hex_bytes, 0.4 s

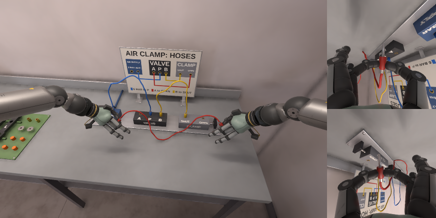R 272 590 467, -45 79 40, -58 8 -81, 9, tips 0 -16 130, 23 77 145, 0 11 131, -23 78 145. L -212 602 505, 52 80 30, -39 -9 92, 9, tips 0 16 128, 23 -78 145, 0 -11 131, -23 -77 145. Base. Camera 742, 0 71 70, 100 0 0

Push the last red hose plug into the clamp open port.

5E565E9FE8CA4BB990FFF8008008008008008008008008008008008005DE9929FE7484BC680FFF8007F17F48008008008008177EA800800800800800800
